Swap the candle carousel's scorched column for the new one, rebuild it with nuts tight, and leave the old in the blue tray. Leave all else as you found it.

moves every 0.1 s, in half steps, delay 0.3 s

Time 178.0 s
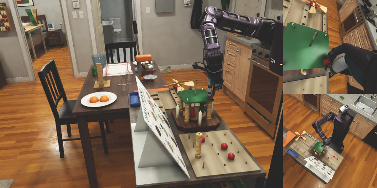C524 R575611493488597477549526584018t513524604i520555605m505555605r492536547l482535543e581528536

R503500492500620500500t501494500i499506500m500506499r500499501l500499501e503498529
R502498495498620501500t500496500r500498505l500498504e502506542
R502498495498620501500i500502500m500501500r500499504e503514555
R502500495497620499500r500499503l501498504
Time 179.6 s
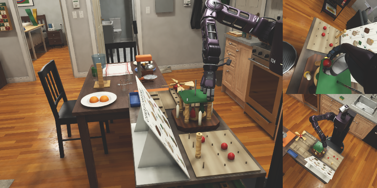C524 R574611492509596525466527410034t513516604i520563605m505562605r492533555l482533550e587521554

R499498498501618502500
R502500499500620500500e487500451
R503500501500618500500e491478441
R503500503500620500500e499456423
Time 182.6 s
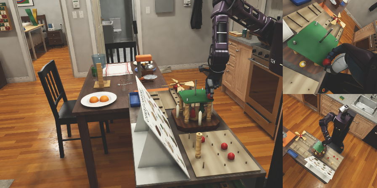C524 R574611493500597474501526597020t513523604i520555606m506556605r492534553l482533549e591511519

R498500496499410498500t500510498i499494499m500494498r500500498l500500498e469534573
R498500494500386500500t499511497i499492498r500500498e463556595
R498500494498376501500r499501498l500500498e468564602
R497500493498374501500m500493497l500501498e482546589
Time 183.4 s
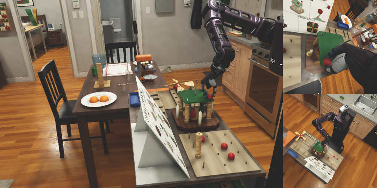C524 R574611493521596484425527561019t514524604i520555605m506555605r492534549l482534544e584522540

R504500494500374500500
R506502493500378500500
R507502495500384500500
R505500496500394500500
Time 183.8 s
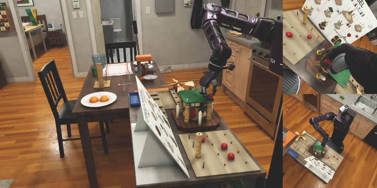C524 R574611493526596506406526479019t512523604i520554605m505555605r491535548l482535543e585526553

R505500496500398500500e496544528
R505502496502396499500e490584539
R504502500502392499500
R504502500502384499500
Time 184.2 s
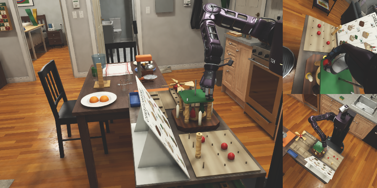C524 R574611492511597524459526413019t513523604i520553605m505555605r491535547l482535543e586526558

R504502500502376499500
R504502500502374499500e484532466
R503502501502372499500e484516455
R503502501502372499500e485480437
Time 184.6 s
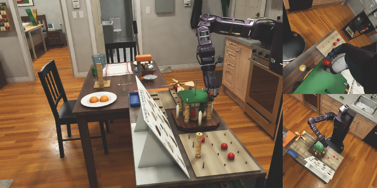C524 R575611492494597525521526406019t514522604i520553605m506554604r491535547l482535543e584540562

R503502501504372498500e491444424
R501502502504372500500e497428419
R498502501504372500500t497512497m500496499r500501500e502440426
R498500501502372499500e505456438
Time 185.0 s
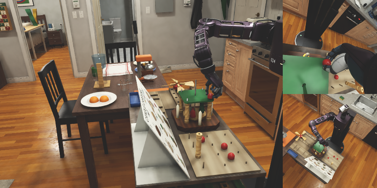C524 R575611493475597508590526465019t515522604i520553605m506554604r491535547l482535543e581542554

R498502501502380499500e503474455
R497502499503398501500
R499502498503426501500t496511497m499494498
R500502496503460501500
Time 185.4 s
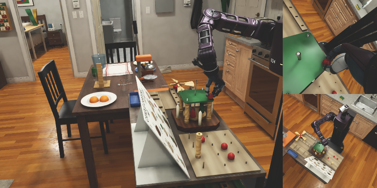C524 R575611493478596486584526548019t515523604i520554606m506555605r492536547l482535543e581530539

hold
hold
R504502494500516500500t497509498m500494498
R504502494500536500500t499504499i500498499m500498499e500500500
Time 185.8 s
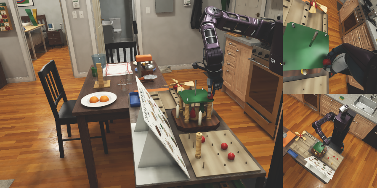C524 R575611493487596477548526583019t514524604i520554606m505555605r492536547l482535542e581529537

R506502493500570500500t500499500i500501500m500501500
R506502493501600502500t501497500i500503500m500503500e501502513
R506502493501616502500t501495500i499504500m500504500e500504522
R502500495500620500500t500493500i499507499m500506500r500498502l500499503e502498527
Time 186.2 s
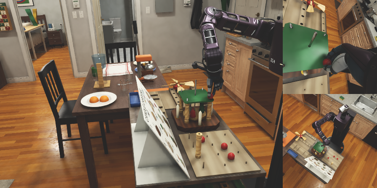C524 R575611493487597477552526581019t513524604i520554606m505555605r492536547l482535542e581529537

R502498495499620498500t500495500i499507499m500504500r500498503e503502540
R502498495500620500500t499497500i500504500r500498506l501498505e502516553
R502500495500616500500i500500501l500499502
R500500496498616501500i500499500e508506553
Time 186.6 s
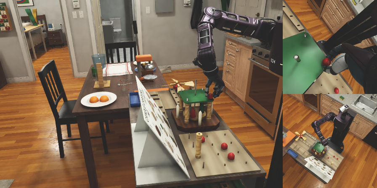C524 R575611492474596494594526521028t513519604i520559605m505560605r492536548l482535543e581529540

R498500496498618501500r500500502l500500501
R500498496498618501500r500500502l500500502e514488540
R500498496500616500500e513494538
R498498496500614500500e513482523
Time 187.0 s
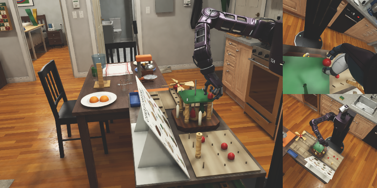C524 R574611492479596515579526444034t513516604i520563606m505562605r492534553l482533547e582531550

R497498497498606501500l501500501
R499498498498598501500
R501498497499596498500e507476491
R501498497499598498500l500500501e496528521
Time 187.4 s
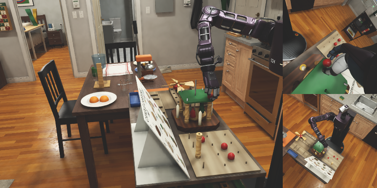C524 R574611492496596526513527405034t513516604i520563605m505562605r492534555l482533549e585528557

R496500502498602501500e490546528
R495500504499610503500
R498500501499618503500
R501498497501620502500e486510467
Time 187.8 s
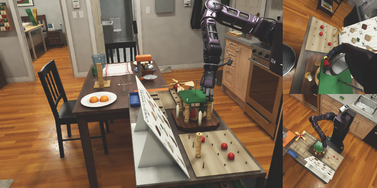C524 R575611492514596523451527417034t513516604i520563605m505562605r492534555l482533549e586524556

R502500499500620500500e487500453
R502500504500618500500e491490445
R502500504500618500500e497474434
R503500503500618500500e503460423
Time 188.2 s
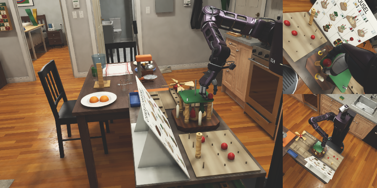C524 R574611492525597506406526477034t513516604i520563605m505562605r492534555l482533550e584529554

R505498502500620500500e503472434
R506498500501620502500
R509500501502614499500e505484448
R509502501501594497500e535432406
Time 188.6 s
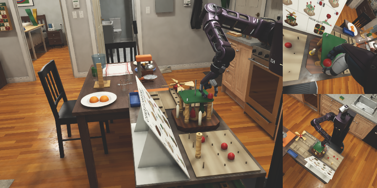C524 R574611493523596487415527545034t513516604i520563605m505562605r492534555l482533550e583524542

R504498498500574500500e554414388
R500494496501550502500e546442417
hold
hold
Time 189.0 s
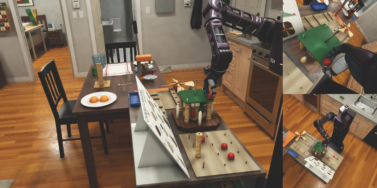C524 R575611493508596475474526593034t513516604i520563605m505562605r492534555l482533550e586518529

R500500504500500500500
hold
R504500498
Rt500505500i500496500m500496500
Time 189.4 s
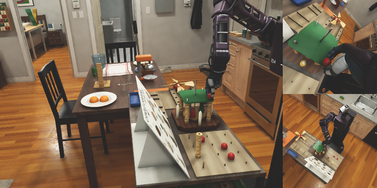C524 R575611492500597474501526597034t513516604i520563605m505562605r492534555l482533550e592511519

hold
Ri500496500m500496500
Rt500504500i500496500m500496500
Rt500503500i500496500m500496500
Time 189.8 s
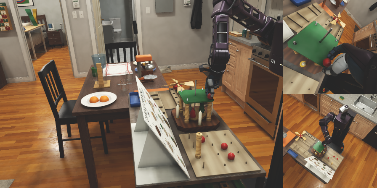C524 R575611493500597474502526597033t513516604i520562605m505561605r492534555l482533550e592511519

Rt500504500i500496500m500496500
Rt500499500i500501500m501500500
Rt500504499i499499500m500498499
R501500497500494500500t501509498i499497499m500496498r500500498l500500498
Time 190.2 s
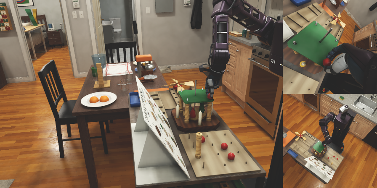C524 R575611493500597474501526597023t513521604i520557605m505556605r492534555l482533550e592511519

R501500497500474500500t501512497i499495499m499494498e493504514
R499500498500448500500r500500497l501500498e484514535
R499500498500414500500i500494498m500494498l501501498e471532566
R498500496500388500500r500500498e463554595
R496500495500376500500t499509498r500500498l500500498e468558597
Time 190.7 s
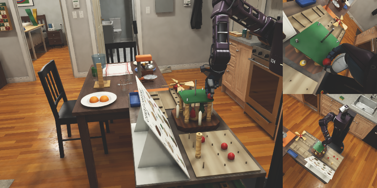C524 R575611493503597474490526596020t514524604i520557605m505556605r492534554l482533548e591511520

R497500493500374500500t498509498r500500498l500500498e482548587
R499500492500372500500
R501500491500374500500t499510497i499497500r500500498l500500498e501522571
R503500492500374500500e504520568
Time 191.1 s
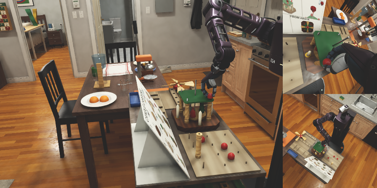C524 R574611493521596484426526562019t514524604i520555604m505555605r492534551l482534546e585519536

R503502492500374500500e504528569
R503502492500374500500r500501499l500501499
R504502494500376500500
R505502496500382500500
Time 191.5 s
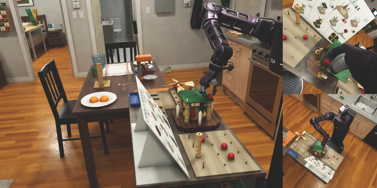C524 R574611493526596506405526482019t513524604i520555605m505556605r492534549l482534544e584524550

R505502496500392500500e503510518
R504502494500394500500r500501499l500500499e495546526
R505502496501396497500e490584534
R506502498501392497500
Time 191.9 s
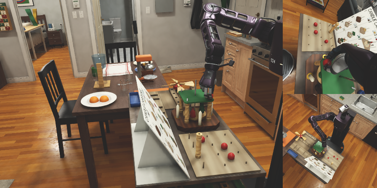C524 R574611492513597523451526417019t513523604i520554605m505555605r492534548l482535544e586526558

R506502498501384497500t499512497m500496499r499501499
R506502498502378499500
R504502500502372499500t498511497e483530464
R504502500501372497500e483514453
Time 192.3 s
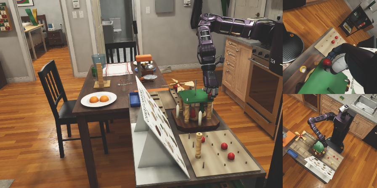C524 R574611492494597525520526406019t514523604i520554605m505555605r492535547l482535543e585538562

R504502500503372497500e485484441
R504502500504372498500e490450427
R503502501504372498500e497430417
R501502502504372498500e504428420
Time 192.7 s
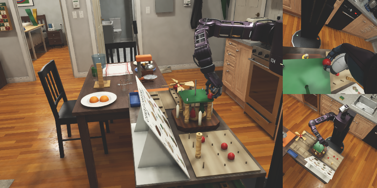C524 R575611492476597511586526455019t514524604i520555605m505555605r491536547l482535543e582544557

R499502503504372498500e506450435
R499502503502380499500
R498502501502398499500e502490478
R499502498502426499500
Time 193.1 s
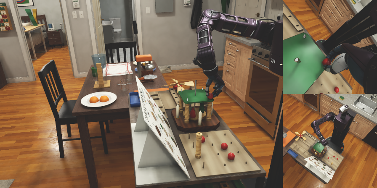C524 R575611493476596489588527538019t514524604i520555605m505555605r491536547l482535543e581532542

R501502497503462501500
R501502497503488501500
hold
hold
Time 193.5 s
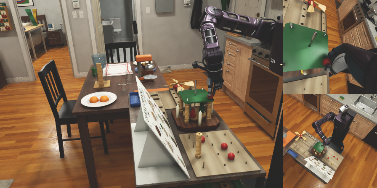C524 R575611493487596477551527582019t513524604i520555605m505555605r491536547l482535543e581529537

R503502497502516499500t499505499i500497499m500496499
R503502497500536500500t500501500i500499500m500499500
R504502494500570500500t500498500i500502500m500502500e499504503
R506502493500600500500t501496500i500504500m500504500
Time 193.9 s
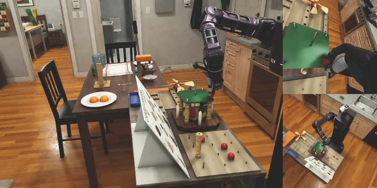C524 R575611493488596477546526585019t512524604i520555605m505555605r491536547l482535543e582528536

R506502493500616500500t501494500i500506500m500506500r500499501l500500501e500504522
R504502494500620500500t501494500i499505500m500505500e502498527
R502500495500620500500r500499505l500499503
R502498495500618500500t500498501i500501500m500501500r500499504l501497504e503512550
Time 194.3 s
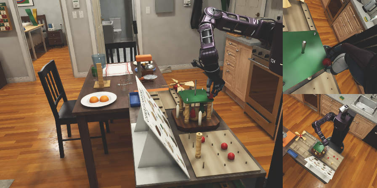C524 R575611492479596484577526557024t512522604i520558605m505558605r491536547l482535543e581529538

R502498495500618500500l501499505
R500500496498618501500r500499504e508506553
R500500494498618501500r500500504
R500500494498618501500l500500501e513494542
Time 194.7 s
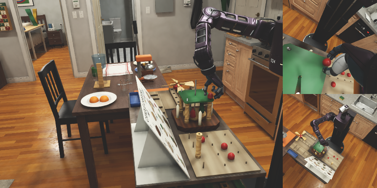C524 R575611492475596508592526471034t512516604i520562605m505563605r491534551l482533546e582530545

R498498496500616500500l500500501e512498540
R498498496497614499500e512486525
R499500498498606501500
R501500497498596501500e512456487
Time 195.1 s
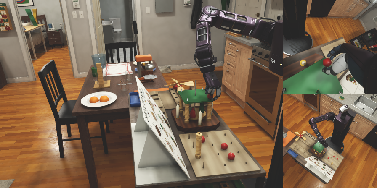C524 R574611492486596523549527417034t512516605i520562605m505563605r491534555l482533549e584529554

R501498497500594500500e504494505
R499498498500600500500e496532528
R494500502498608501500
R494500502498614501500
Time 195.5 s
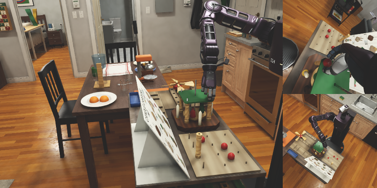C524 R574611492505597526480526405034t512516605i520562605m505563605r491534555l482533550e586523555

R498500501498618501500
R502500499501618502500e487506462
R503500501501618502500e488492449
R503500501500620500500e490482439
